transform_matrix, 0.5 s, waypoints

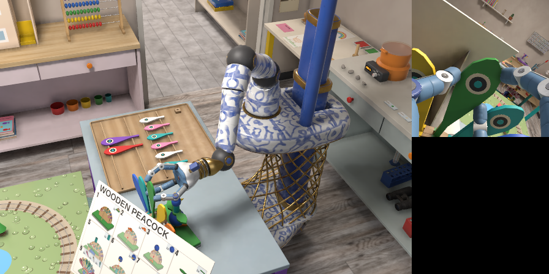R 639 429 214, 98 21 -1, 21 -97 7, 50, tips 0 -34 147, 28 17 146, -28 16 146. Base. Camera 835 1339 1140, -29 -73 -62, -94 35 2
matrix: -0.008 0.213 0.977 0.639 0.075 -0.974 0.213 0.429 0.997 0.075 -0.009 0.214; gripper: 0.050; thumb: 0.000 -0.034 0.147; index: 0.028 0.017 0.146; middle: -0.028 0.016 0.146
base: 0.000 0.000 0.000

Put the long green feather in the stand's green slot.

matrix: -0.007 0.213 0.977 0.639 0.075 -0.974 0.213 0.429 0.997 0.075 -0.009 0.194; gripper: 0.035; thumb: 0.000 -0.026 0.145; index: 0.024 0.010 0.144; middle: -0.026 0.011 0.145
